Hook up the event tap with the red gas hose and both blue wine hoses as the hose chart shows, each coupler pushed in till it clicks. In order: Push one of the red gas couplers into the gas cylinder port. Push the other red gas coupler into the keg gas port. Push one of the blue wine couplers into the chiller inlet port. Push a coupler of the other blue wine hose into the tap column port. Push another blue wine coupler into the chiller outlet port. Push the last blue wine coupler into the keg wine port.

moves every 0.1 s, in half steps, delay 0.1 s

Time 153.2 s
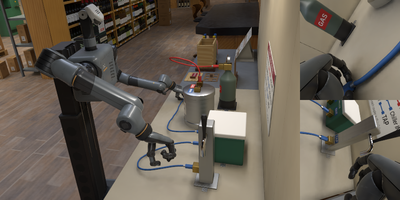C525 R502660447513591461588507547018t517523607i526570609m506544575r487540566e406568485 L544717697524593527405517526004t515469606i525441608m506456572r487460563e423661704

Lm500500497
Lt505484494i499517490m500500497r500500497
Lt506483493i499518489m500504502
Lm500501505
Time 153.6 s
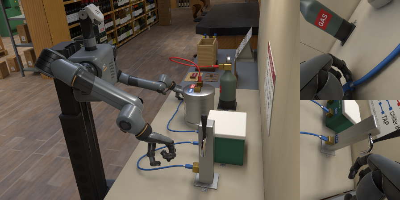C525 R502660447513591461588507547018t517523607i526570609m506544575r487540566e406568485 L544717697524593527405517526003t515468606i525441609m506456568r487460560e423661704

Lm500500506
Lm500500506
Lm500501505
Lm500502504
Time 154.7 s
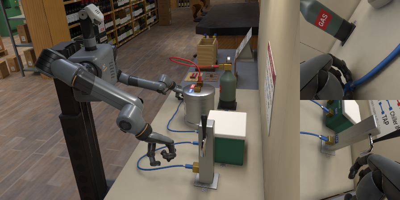C525 R502660447513591461588507547018t517523607i526570609m506544575r487540566e406568485 L544717697524593527405517526001t515468606i525441609m506461584r487460560e423661704

Lm500501504
Lm500501504
Lm500501504
hold
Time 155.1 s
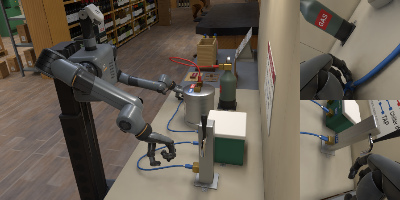C525 R502660447513591461588507547018t517523607i526570609m506544575r487540566e406568485 L544717697524593527405517526000t515469606i525441609m506463586r487460560e423661704

hold
hold
L496486492498496500500
L489468480494492498500
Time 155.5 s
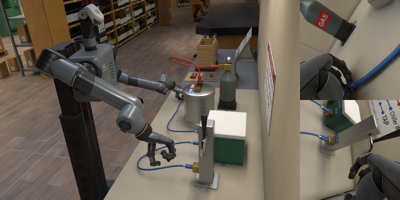C525 R502660447513591461588507547018t517523607i526570609m506544575r487540566e406568485 L543716697523593527405517525000t515469607i525441610m506464587r487460560e422662704

L482460459486486495500
L475462441480478493500
L477464439478474493500
L484464447478474493500
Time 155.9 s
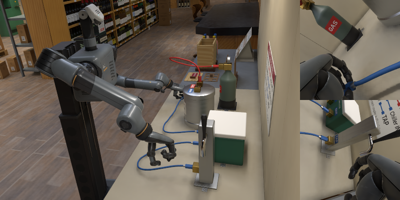C525 R502660447513591461588507547018t517523607i526570609m506544575r487541566e406568485 L539708685525595517403524507000t515469607i525441610m506464587r487460560e416667695

L486466453478474491500
L488466454476474491500
L490464456476476491500
L490462458475476489500
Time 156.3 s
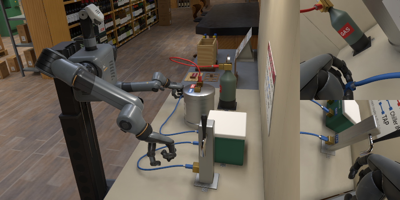C525 R502660447513591461588507547018t517523607i526570609m506544575r487540566e406568485 L537701676528596507405529487000t515469607i525441610m506464587r487460560e412672685

L490464460475476489500e487516442
L492466460474476491500e490510458
L492464462474478491500e491504472
L493464466475478489500e491502478
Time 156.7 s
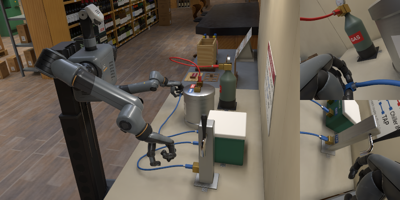C525 R502660447513591461588507547018t517523607i526570609m506544575r487540566e406568485 L535691666537593493413532461000t515468607i525442610m506464588r487460560e409676671

L493464466473478489500e491502480
L494462464471478487500e495502482
L494464464473478487500e495502484
L495464466473480489500e497502484
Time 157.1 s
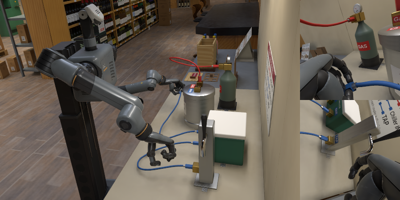C525 R502660447513591461588507547018t517523607i526570609m506544575r487541566e406568485 L534684659546587483423530443000t515468607i525442610m506464588r487460560e408676668

L497462468473482489500e499502484
L497462468472480489500e501502486
L497462466472480489500e503502488
L497460466471482487500e506504492
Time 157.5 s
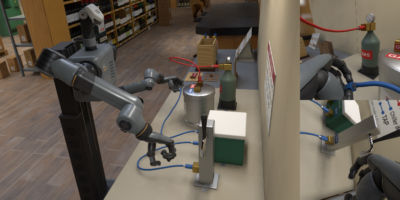C525 R502660447513591461588507547018t517523607i526570609m506544575r487540566e406568485 L533676652557578474436522427000t515468607i525442610m506464588r487460560e408676665

L497460466471482487500e512504499
L496460464470482489500e518504509
L496458464470484489500e525504513
L498456464470484489500e530506511
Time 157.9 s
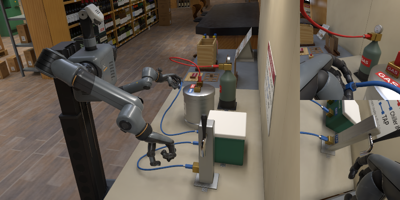C525 R502660447513591461588507547018t517523607i526570609m506544575r487540566e406568485 L533665643569563465450508414000t515468607i525441610m506464588r487460560e411677665

L498454462470484491500e538506508
L500452460468486491500e546506506
L502450458468486491500e554506502
L502448456470486491500e564506497
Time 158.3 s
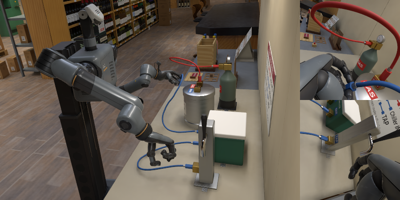C525 R502660447513591461588507547018t517523607i526570609m506544575r487540566e406568485 L533654634578549460460490409000t515468607i525441610m506464588r487460560e422679666

L504448458474488493500e570504497
L506456462476490495500e570500497
L509466468482494495500e564496499
L511478475488496497500e550494502
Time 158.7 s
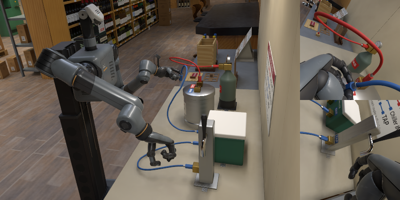C525 R502660447513591461588507547018t517523607i526570609m506544575r487540566e406568485 L534644626583538459466476409000t515468607i525441610m506464588r487460560e433679666

L507488488e530496501
L502496496498500500500e510498500
hold
L500498500
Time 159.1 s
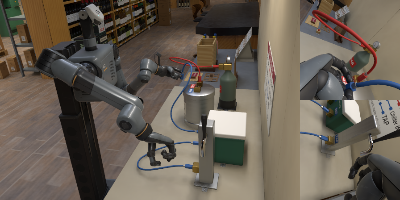C525 R502660447513591461588507547018t517523607i526570609m506544575r487540566e406568485 L536642623584536459467473409000t515468607i525441610m506464588r487460560e440678666

hold
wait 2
L502500500
hold
hold
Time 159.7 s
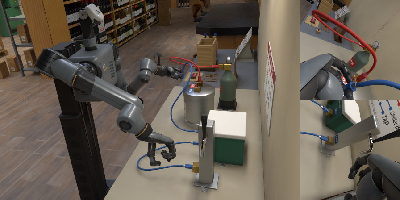C525 R502660447513591461588507547018t517523607i526570609m506544575r487540566e406568485 L536642623584536459467473410000t515468607i525441610m506464588r487460560e440678666

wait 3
L516500489496500496500
L535500474492500494500e525496487
L554500464488500493500e544492488
L564502457488500491500e556488494
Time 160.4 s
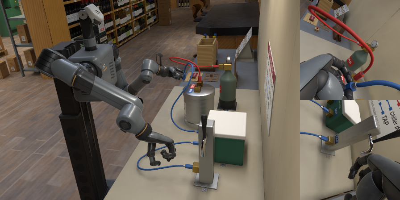C525 R502660447513591461588507547018t517523607i526570609m506544575r487540566e406568485 L541642620585532457466470411000t515468607i525441610m506464588r487460560e446677664

L558506459490500490500e548488492
L549508466490500492500e531492487
L535510476e519494485
L523510483e514496489
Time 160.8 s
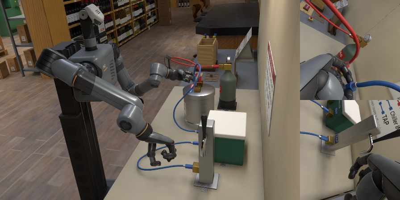C525 R502660447513591461588507547018t517523607i526570609m506544575r487540566e406568485 L554643611586523455464466413000t515468607i525441610m506464588r487460560e454675662

L510506492
L502502498
hold
hold
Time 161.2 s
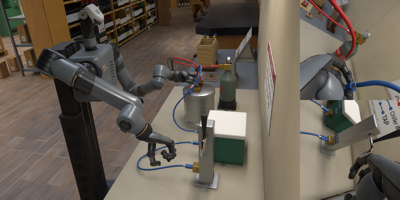C525 R502660447513591461588507547018t517523607i526570609m506544575r487541566e406568485 L556644610586523455464466413000t515468607i525441610m506463588r487460560e454675661

hold
hold
L502502500
L502506500500498502500
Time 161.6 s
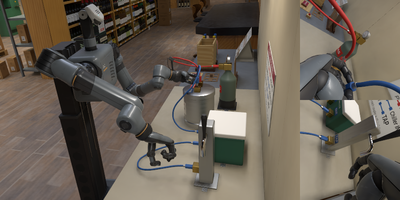C525 R502660447513591461588507547018t517523607i526570609m506544575r487540566e406568485 L555644610586523455464466413000t515468607i525441610m506463588r487460560e454675661

L500508500
L500508500500500500500
L500510500
L500510500
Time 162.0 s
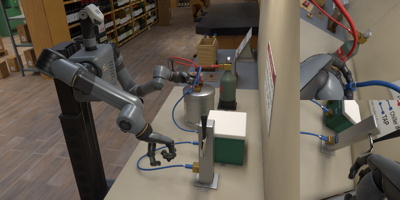C525 R502660447513591461588507547018t517523607i526570609m506544575r487541566e406568485 L556646610586524456465466413000t515468607i525441610m506463588r487460560e454675661

L500508500
L500508500
hold
L500506500
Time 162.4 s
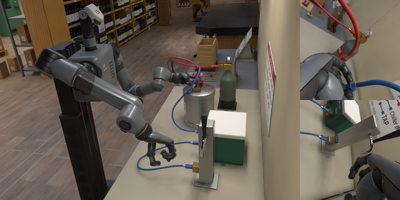C525 R502660447513591461588507547018t517523607i526570609m506544575r487540566e406568485 L556647610587523456465466413000t515468607i525441610m506463588r487460560e453676661

hold
hold
Lt503497500i500507497m500497493r500500507
L500506500t504489496i499512493m500494486r500500505
L500512500t505481491i499519487m500496485r500499501
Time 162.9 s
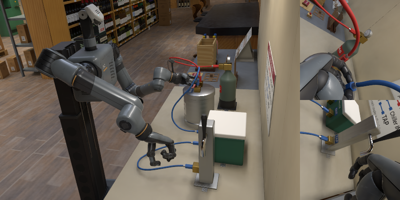C525 R502660447513591461588507547018t517523607i526570609m506544575r487540566e406568485 L556647610587523456465466413000t515468607i525441610m506463587r487460561e453676661

L498520500t505478489i499521485r500500497
L498522500r500500497
L498524500i498521484m500500497r500500497
L500528502m500500497
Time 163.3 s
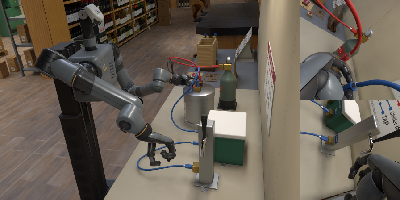C525 R502660447513591461588507547018t517523607i526570609m506544575r487540566e406568485 L555649610587522456464466413001t515468607i525441611m506459572r487460562e452676662

L500530502m500500497r500500497
L500526502m500500497r500499497
L498526502
L498526502m500500497
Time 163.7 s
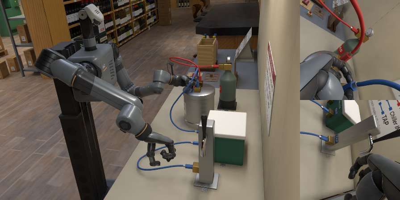C525 R501660447513591461588507547018t517523607i526570609m506544575r487541566e406568484 L555650610587522455464466413001t516468607i525441611m506459568r487459558e451676662

Lm500499498r500499499
hold
hold
L500512500m500499499r500499500e502498504
L502500500
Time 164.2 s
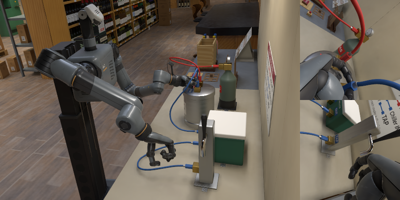C525 R501660447513591461588507547018t517523607i526570609m506544575r487540566e406568484 L555650610587522455464466413002t516468607i525441611m506458566r486458557e451676663

L502494500
L502490500m500499499
Lt505481491i498520486
L500492502t506480490i498521485m500499499
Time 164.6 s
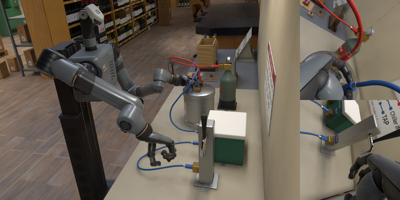C525 R502660447513591461588507547018t517523607i526570609m506544575r487540566e406568485 L556650609586524456465465413002t514467607i525441611m506456564r486457557e452676662

Li498522484m500499499
hold
L498500500500500500500t507479489
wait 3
Lt506482491i498519486
Lt503492497i500509495
Lt500501500i500499500
hold
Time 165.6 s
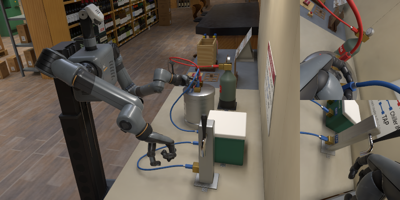C525 R502660447513591461588507547018t517523607i526570609m506544575r487540566e406568485 L556650609586524456465465413002t514467607i525441611m506455564r486457557e452676662

Lt500502500i500498500
L502500500t500503500i500498500
Lt500505500i500495499m500500501
Lt502512500i501489498m500501505r500501504
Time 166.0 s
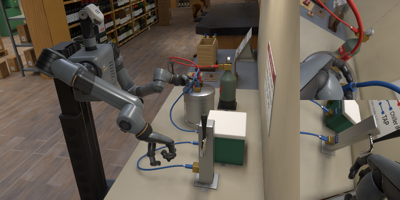C525 R502660447513591461588507547018t517523607i526570609m506544575r487541566e406568485 L556650610586524456465465413007t514471607i525438611m506455564r486457557e452676662

Lt503510500i501491498m500500506r500503506
Lt503505501m500500506r500503507
L498498500t502499501i500499500m500500506r500501506
L482488505m500500505r500500504
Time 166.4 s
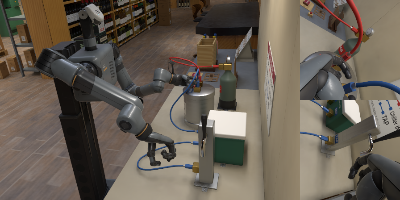C525 R502660447513591461588507547018t517523607i526570609m506544575r487540566e406568484 L556650609586524456465465413020t517479607i526429609m506456570r487460563e452676662

L460476506
L438458495m500500502
L423442481r500500501e493504484
L417436476e503502476
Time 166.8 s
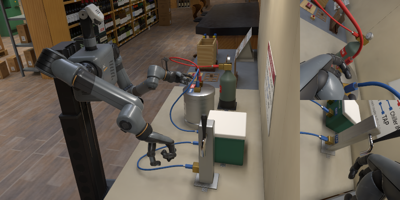C525 R502660447513591461588507547018t517523607i526570609m506544575r487541566e406568484 L543641608586524456465465413018t517477608i526429609m506456574r487460566e449677660

L419436476502500498500
L437452487510498496500
L462472502520498491500
L480488507530496489500
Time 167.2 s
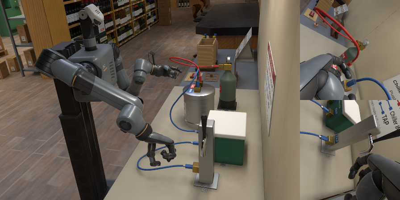C525 R502660447513591461588507547018t517523607i526570609m506544575r487540566e406568485 L530631605587524458465471411018t517477608i526430609m506456575r487460567e450677656

L492496504533496487500
L496500502535496484500
L496500502535494484500e501498520
L496500502533494485500
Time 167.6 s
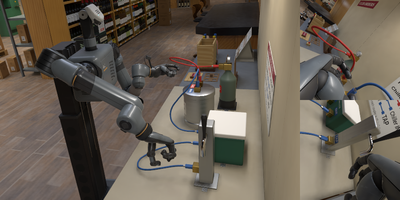C525 R502660447513591461588507547018t517523607i526570609m506544575r487540566e406568485 L528630607592525469467502406018t517477608i526430609m506456575r487460567e452676662

L496500502533496485500
L498502502535496486500
L498502504535496486500
L498502504533496485500
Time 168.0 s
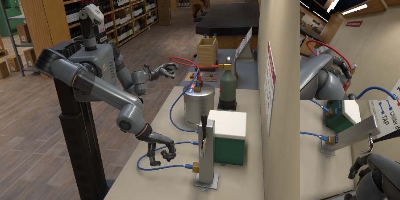C525 R502660447513591461588507547018t517523607i526570609m506544575r487540566e406568485 L527630608595522478472530409018t517477608i526430609m506456575r487460567e455674668

L496502502533496485500
L496502502533496485500
L498502504535496484500
L500504504535494486500
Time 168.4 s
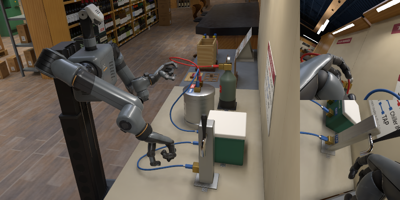C525 R502660447513591461588507547018t517523607i526570609m506544575r487540566e406568485 L527631608598515486480556420018t517477608i526430609m506456575r487460567e457671675

L498504504533494487500
L498504504533496487500
L498504504535496484500e518478537
L498502506533496485500
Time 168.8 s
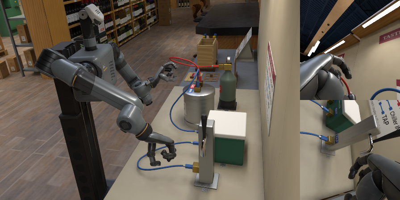C525 R502660447513591461588507547018t517523607i526570609m506544575r487541566e406568485 L526631609600507494490577437018t517477608i526430609m506456575r487460567e460668682

L500504506533496487500
L500504506535496486500
L498504504535496484500
L498506506533496485500
